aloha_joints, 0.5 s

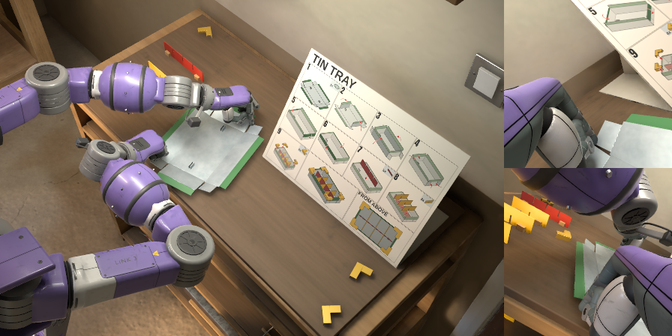R joints 103 23 -84 121 -159 91 -88, 506 51 32, 23 16 -96, 97 3 24, 0, tips 21 44 80, 17 48 124, 6 44 74, -10 40 66. L joints 113 14 -90 57 50 -27 46, 761 -29 32, 32 -26 -91, -87 31 -39, 0, tips 21 -44 80, 17 -46 124, 6 -44 74, -10 -40 66. Torso joints 330. Base. Camera 96 -785 1184, 39 45 -80, 74 -67 -1
[1.965, 0.247, -1.569, 0.992, 0.880, -0.471, 0.803, 0.00, 0.021, -0.044, 0.080, 0.017, -0.046, 0.124, 0.006, -0.044, 0.074, -0.010, -0.040, 0.066, 1.790, 0.399, -1.472, 2.111, -2.769, 1.583, -1.531, 0.00, 0.021, 0.044, 0.080, 0.017, 0.048, 0.124, 0.006, 0.044, 0.074, -0.010, 0.040, 0.066, 0.330, 0.000, 0.000, 0.000]

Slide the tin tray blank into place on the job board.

[1.971, 0.185, -1.574, 0.878, 0.956, -0.446, 0.728, 0.00, 0.021, -0.045, 0.080, 0.015, -0.054, 0.125, 0.006, -0.044, 0.075, -0.010, -0.040, 0.066, 1.790, 0.395, -1.473, 2.106, -2.770, 1.584, -1.531, 0.00, 0.022, 0.044, 0.081, 0.017, 0.050, 0.124, 0.006, 0.043, 0.074, -0.010, 0.040, 0.066, 0.330, 0.000, 0.000, 0.000]
